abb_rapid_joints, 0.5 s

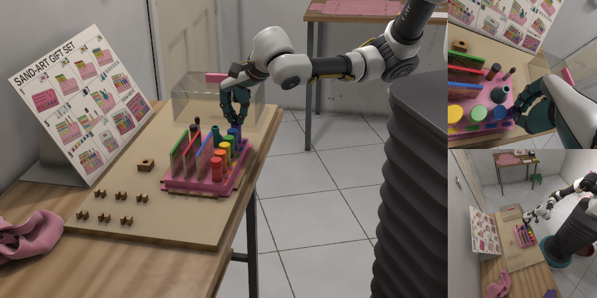R joints -13 36 119 -1 -91 73, 347 -440 949, 0 0 -100, 50 -86 0, 7, tips 15 34 124, 24 58 125, 6 55 125, -10 40 66, -21 39 60. Torso joints 453. Base. Camera 664 750 1541, -20 -85 -48, -97 26 -5
MoveAbsJ [-12.8,35.5,119.0,-1.0,-90.8,72.6], vmax, fine, tool0;
g_MoveTo 7.0;
Set_thumb [15.1,34.4,124.1];
Set_index [23.6,57.5,125.0];
Set_middle [6.5,55.2,125.2];
Set_ring [-10.0,40.4,66.3];
Set_little [-21.3,39.2,59.7];
Set_torso [452.5];
Set_base [0.0,0.0,0.0];

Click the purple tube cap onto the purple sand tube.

MoveAbsJ [-12.8,34.7,117.5,-1.5,-89.4,72.2], vmax, fine, tool0;
g_MoveTo 21.2;
Set_thumb [15.1,29.1,123.9];
Set_index [23.4,65.5,125.2];
Set_middle [6.4,67.1,124.9];
Set_ring [-10.2,40.6,66.4];
Set_little [-20.8,39.4,59.8];
Set_base [-0.1,-0.1,0.0];
